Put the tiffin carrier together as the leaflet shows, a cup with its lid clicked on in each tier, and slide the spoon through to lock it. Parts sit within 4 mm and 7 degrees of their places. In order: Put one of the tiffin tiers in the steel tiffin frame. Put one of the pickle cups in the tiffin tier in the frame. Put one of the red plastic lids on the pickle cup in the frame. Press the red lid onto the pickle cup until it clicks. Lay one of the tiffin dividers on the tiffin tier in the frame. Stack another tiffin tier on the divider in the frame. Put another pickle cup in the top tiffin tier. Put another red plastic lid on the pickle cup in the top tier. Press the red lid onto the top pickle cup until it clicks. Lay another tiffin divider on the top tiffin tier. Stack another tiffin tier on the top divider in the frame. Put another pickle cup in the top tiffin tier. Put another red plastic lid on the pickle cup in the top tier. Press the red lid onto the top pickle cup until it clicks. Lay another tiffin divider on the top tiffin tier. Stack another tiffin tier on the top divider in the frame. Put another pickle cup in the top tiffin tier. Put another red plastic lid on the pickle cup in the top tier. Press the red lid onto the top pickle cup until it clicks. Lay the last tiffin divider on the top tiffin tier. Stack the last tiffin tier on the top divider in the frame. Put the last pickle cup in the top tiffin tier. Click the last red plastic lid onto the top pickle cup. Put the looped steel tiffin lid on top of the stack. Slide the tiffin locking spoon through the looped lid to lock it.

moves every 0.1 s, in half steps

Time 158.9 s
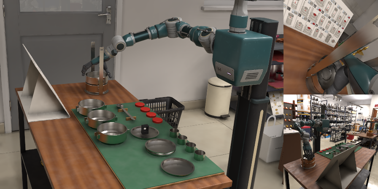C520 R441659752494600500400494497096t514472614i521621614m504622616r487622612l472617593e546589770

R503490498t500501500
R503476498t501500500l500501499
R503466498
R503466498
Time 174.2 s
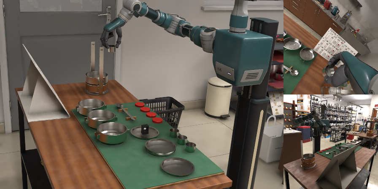C520 R462604713499600499409498459035t515521624i524570625m506572626r490543556l478542551e547586770

R449492599503510501500
R449494599503510501500
R451496598501508502500t501513498
R451498598501508502500
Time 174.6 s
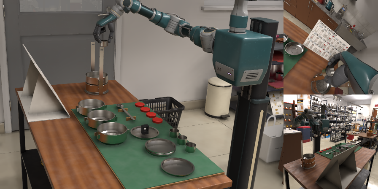C520 R451603735499600499406498465035t515521624i524570625m506572626r490543556l478542551e546586770

R453504595501510502500
R461524576500508500500
R472548556t501511498i500496499
R485570530503502501500m500493498
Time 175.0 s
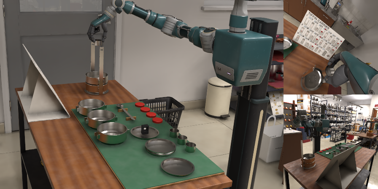C520 R442609751499600498405498470035t515521625i524570625m506572626r490543556l478542551e542588768

R497584511t501510498i500497499
R503590501
R504592500t501511498
R503592498i499496499
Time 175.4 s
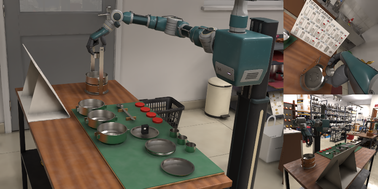C520 R441628753499600500404499471035t515521625i524570625m507572625r490543556l478542551e546587770

R503590498
R502590499
R502588499
R503576498
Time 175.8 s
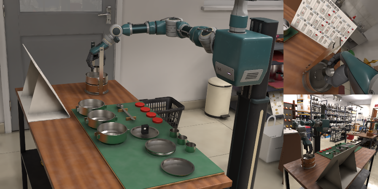C520 R441647753499600500404499471035t515521625i524570625m507572625r490543556l478542551e545589769

R503560498t500512498
R503536498
R503518498
hold
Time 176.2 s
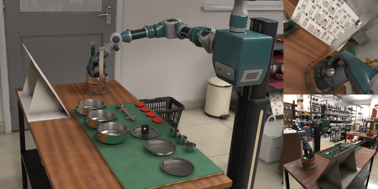C520 R441657754499600500404498471035t515521625i524570625m507572625r490543556l478542551e544590769

hold
hold
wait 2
R502496496
hold
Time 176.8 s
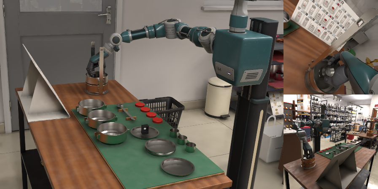C520 R441657753498600500404498471035t515521625i524570625m507572625r490543556l478542551e544590769

R502496496
hold
R503498498498498501500
R503498498
R504498500500500500500
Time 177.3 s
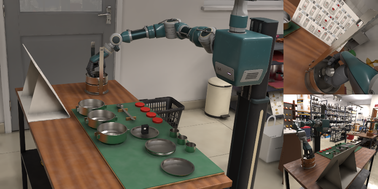C520 R441657753498600499405498470035t515521625i524570625m507572625r490543556l478542551e544590769

hold
hold
hold
R502506499
R503512501
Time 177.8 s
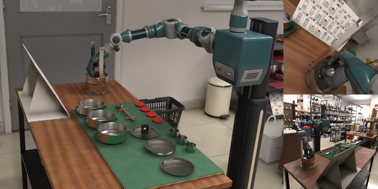C520 R441657753498600499404498471035t515521625i524570625m507572625r490543556l478542551e544590769

R504516500
R504514500
R504512500
R502508499t501509499i500497500m499495499
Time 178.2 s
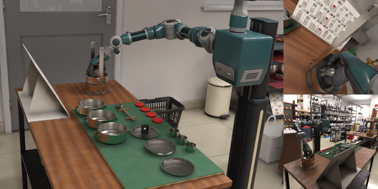C520 R441661754498600499404498471035t515521625i524570625m507572625r490543556l478542551e544591769

Rt500503500i500499500m500498500
Rt500499500i500501500m500501500
R503502498t500499500m500501500
Rt500499500i500502500m500502500
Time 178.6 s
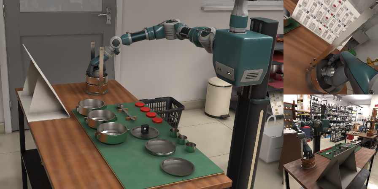C520 R441661754498600499404498471038t515519625i524571625m506573626r490543556l478542551e544591768

Rt500498500i500503500m500503500
Rt500495500i500506500m500505500r500499502l500499501
Ri500506500r500497503
Rt500498500r500499505l500499504
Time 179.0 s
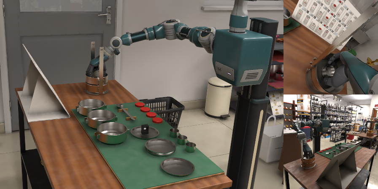C520 R441662754498600499404498471047t515515625i524577625m506578626r490541557l478541551e544591769

Rr500499504l501499503
Rl501499506
Rr500501504
Rr500501504l500499504
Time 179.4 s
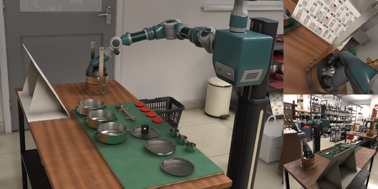C520 R441662754498600499404498471048t515515625i524578625m506579626r490540562l479540557e544591769

Rl500500502
Rr500500502l500500501
R502494499r500499501
R502474499
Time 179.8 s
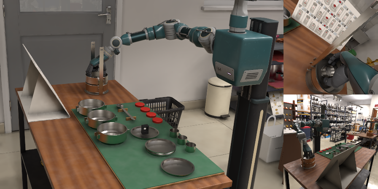C520 R441661754498600499404498471048t515515625i524578625m506579626r490540566l478539559e544591769

R503450498
R503418498
R503398498
R502386499
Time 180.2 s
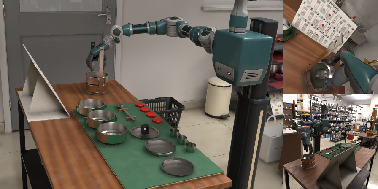C520 R441643754498600499404498471048t515515625i524578625m506579626r490540566l478539559e546588770

R502384499
R502384499
R502384499
R504388495
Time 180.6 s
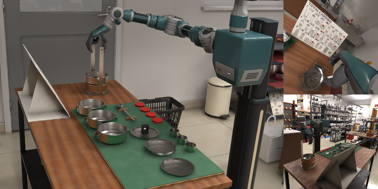C520 R441619754498600499405498470048t515515625i524578625m506579626r490540566l478539559e545587769

R510398489500496500500t500498499i500502500m500502499
R522426473500486500500t500494499i500506500m500506499
R532454460501476502500t500495500
R544478449500468500500
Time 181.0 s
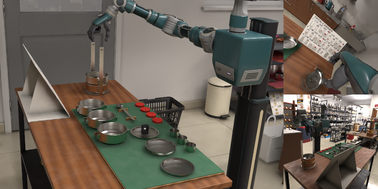C520 R446605748497600499409497459059t515510624i524584625m506584625r490540566l478539559e543588768

R552492439502464499500
R553498436502462499500
R552500435499462498500
R552500435497462499500
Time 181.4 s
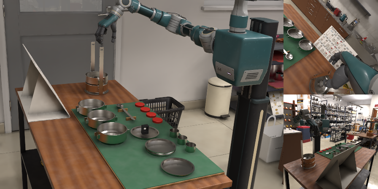C520 R457605734498600499424498435060t515509625i524584625m506585625r490540566l478539559e548585771

R555502435499462498500
R555504435500460500500
R552510435500460500500
R552514435499462498500
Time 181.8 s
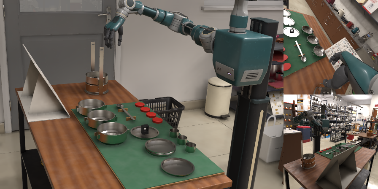C520 R468606721498600500445499416060t515509625i524584625m506585625r490540566l478539559e551583772

R553518436499462498500
R553524436499462498500
R553530436500462500500
R552536435500460500500
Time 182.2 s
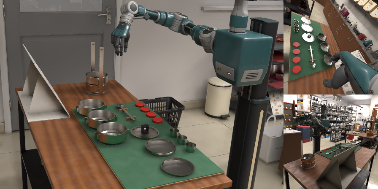C520 R479612708498600499471499404060t515509625i524584625m506585625r490540566l478539559e551583772

R553540436499460498500
R552544435499462498500
R553544436500462500500
R555544435500462500500
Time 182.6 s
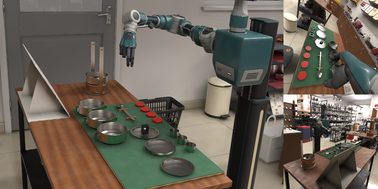C520 R489622694499600499499499400060t515509625i524584625m506585625r490540566l478539559e549585771

R555544435500462500500
R552544435500462500500
R552544435500462500500
R553544436500462500500
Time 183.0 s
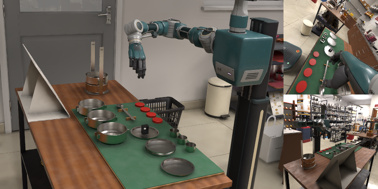C520 R500631681499600499527500404060t515509625i524584625m506585625r490540566l478539559e542591767

R553544436500462500500e459532473
R553546436499460498500e456534468
R553544436500460500500e451534459
R553544436500462500500e453544456
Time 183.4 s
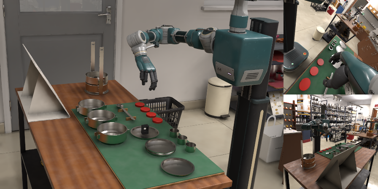C520 R511641668499600500554500416060t515509625i524584625m506585625r490540566l478539559e532598760

R553544436500462500500e453544451
R550552438500464500500e456546449
R546560443500468500500
R537566460500476500500
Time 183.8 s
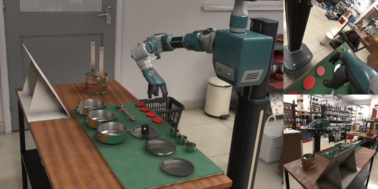C520 R521653655500600500573500431060t515509625i524584625m506585625r490540566l478539559e522608749

R523568475500484500500
R512562488500492500500
R506554494
R503536498
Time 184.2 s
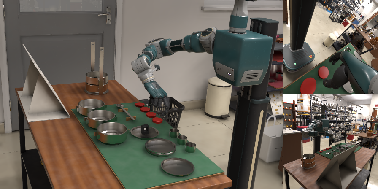C520 R523666653500600500576500435060t515509625i524584625m506585625r490540566l478539559e521615744

R503520498
hold
hold
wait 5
R503500501
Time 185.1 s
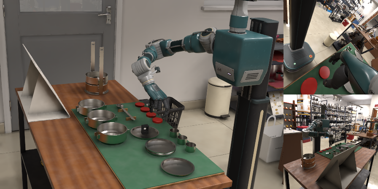C520 R523667653500600500576500435060t515509625i524584625m506585625r490540566l478539559e521616744

R503502501
hold
hold
hold
R504512500
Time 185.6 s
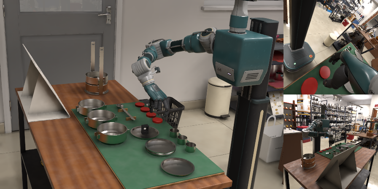C520 R523668653500600500576500435060t515509625i524584625m506585625r490540566l478539559e522616745

R505524501
R505530501
R504528502
R503526501
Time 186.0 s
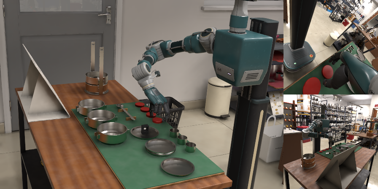C520 R523673654500600500576500435060t515509625i524584625m506585625r490540566l478539559e522618745

R502522499
R502514499
Rt500504500i499497500m500498501
Rt500509500i499491500m500492501
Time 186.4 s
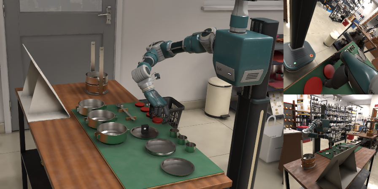C520 R523675654500600499576499435059t515509625i524584625m506584625r490540566l478539559e523619744

Rt500503500i499496501m500495501
Rt500508499i500497500m500497500r500500499l501500499
Rt501515498i500496499m499493499r500500497l501500497
Rt501519497i499493499m499490498
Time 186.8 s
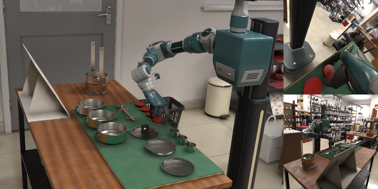C520 R523675653500600499576499435050t515515624i524579625m506582625r490540565l479539558e523619744

Rt501517497i499492499r500500497l500500497
Rt501514498i499489499m500491499r500500497
Ri499489499r500500497l500501498
Rr500500497l501501498
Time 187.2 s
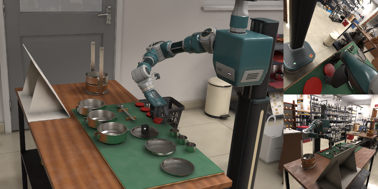C520 R524675653501600499576499435042t516520624i524578625m506578625r490540561l479540555e523619744

R501508502t500514498m500490498r500500497l501501498
R501504502
R501486502r500501498l500500498
R499462503
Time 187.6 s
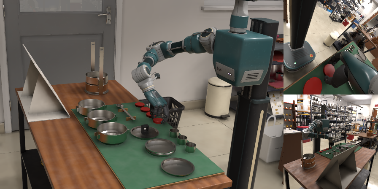C520 R523675654500600500576500435042t515519624i524576625m506577625r491540558l479541553e523619744

R499426505501502502500
R494406510501506502500t501516496i499493499m500492498r499501499l500501499
R481404527500516500500
R467416543500528500500
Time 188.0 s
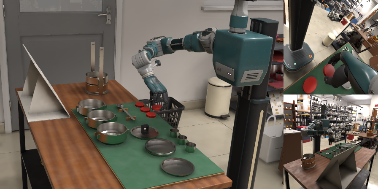C520 R521657657499600500573500431042t515519624i524576625m506577625r490541557l479541551e523611749

R458432555500534500500r500502499l500501500
R455444559500536500500
R454450560500538500500
R453452558500538500500
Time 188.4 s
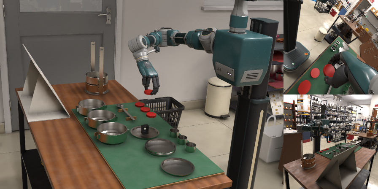C520 R511644669499600499552500415042t515519624i524576625m506577625r490543556l478542551e532600760

R453452558500536500500
R454452560500536500500
R454450560500536500500
R454450560500538500500
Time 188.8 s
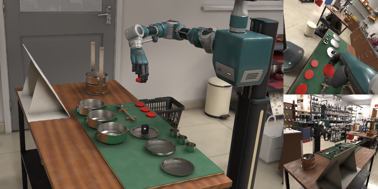C520 R501634682500600499527499404042t515519624i524576625m506577625r490543556l478542551e541591767

R454450560500538500500
R454452560500536500500
R454452560501536502500
R455452559501538502500
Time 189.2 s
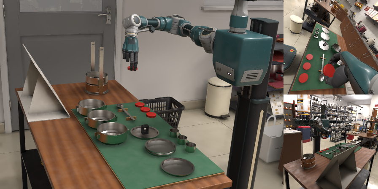C520 R490624695499600499500499400042t515519624i524576625m506577625r490543556l478542551e549585771

R455450559500538500500
R454450560500536500500
R453454558500536500500
R453458558501538502500
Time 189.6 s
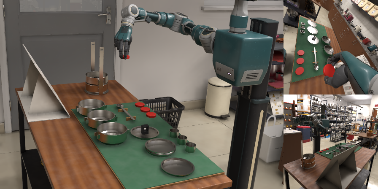C520 R480614707500600498473498404042t515519624i524576625m506577625r490543556l478542551e552583772

R455464559501538502500t500516497m501492498
R454470560501538502500
R454476560500536500500
R454480557500536500500
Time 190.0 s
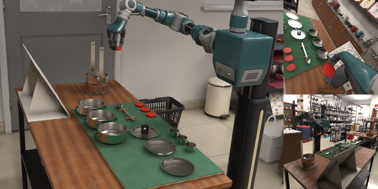C520 R469607720499600498448498415042t514519624i524576625m506577625r490543556l478542551e552582772

R455486559501536502500
R455490559501538502500
R455494559501538502500
R453496558501536502500
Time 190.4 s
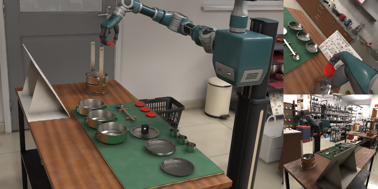C520 R459605733499600498427498432042t514519624i524576625m506577625r490543556l478542551e550583772

R453498558501536502500
R454498557500538500500
R456498556500538500500
R459502552501534502500
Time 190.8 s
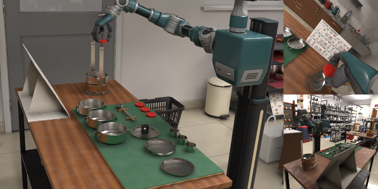C520 R448605745499600498411498454042t514519624i524576625m506577625r490543556l478542551e545587769

R465518544503528501500
R474538534503522501500
R486562520501514502500
R496580509t502516497
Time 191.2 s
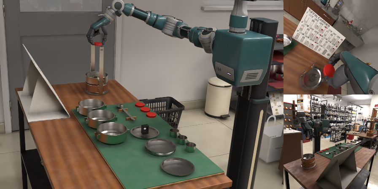C520 R442613753499600499405498470042t514519624i524576625m506577625r490543556l478542551e544588769

R503588501
R503588498
R503588498
R502588499
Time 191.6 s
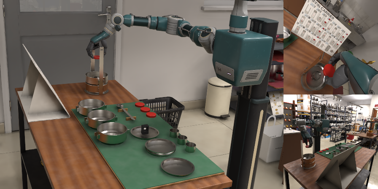C520 R442632754498600499404498470042t515519624i524576625m506577625r490543556l478542551e547586770

R503588501
R504586500
R504572500
R503554498
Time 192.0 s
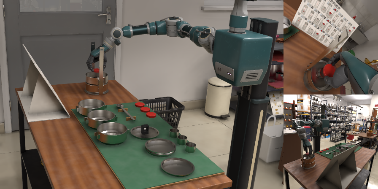C520 R442650754498600499404498471042t515519624i524576625m506577625r490543556l478542551e546588770

R503532498
R502516496
R502504499
hold
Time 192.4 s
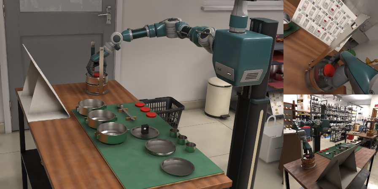C520 R441655754498600499404498471042t515519624i524576625m506577625r490543556l478542551e545589769

hold
hold
hold
hold
R503496498
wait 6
R502506496
R501512495
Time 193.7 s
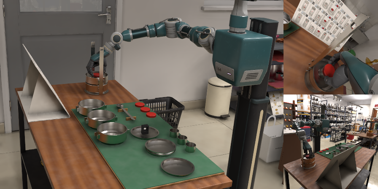C520 R441656754498600499404498471042t515519624i524576625m506577625r490543556l478542551e545589769

R501514495
R502512496
R503510498
R503508498t502512498i500495499m499494498
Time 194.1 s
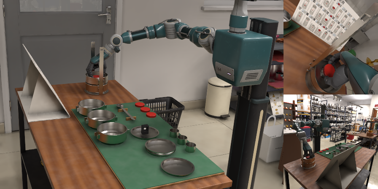C520 R441659753498600499404498471042t515519624i524576625m506577625r490543556l478542551e545590769

Rt501504500i500498500m500498500
Rt500499500i500501500m500501500
Rt499499500
Rt499499500i500502500m500502500
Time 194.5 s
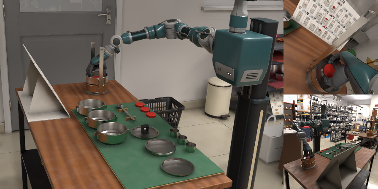C520 R441659753498600499404498471045t515517624i524577625m506579625r490543556l478542551e544591769

Rt500498500i500502500m500502500
Rt500494500i500505500m500505500r500499501l500499501
Rm500504500r500499502l500500503
Rm500501500r500498506l500499504
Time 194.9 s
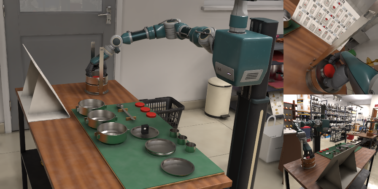C520 R441659753498600499404498471055t515512624i524582625m506583625r490542558l478542553e544591769

Rr500499504l501498506
Rr500499507l501497504
Rl500500502
Rr500499503l500500502
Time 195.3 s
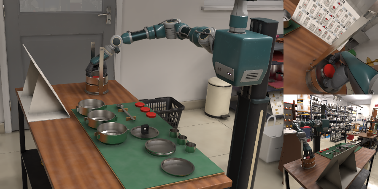C520 R441659753498600499404498471056t515511624i524582625m506582625r490540565l478540558e544591769

Rr500500501
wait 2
R503490498
R503482498
R502480499
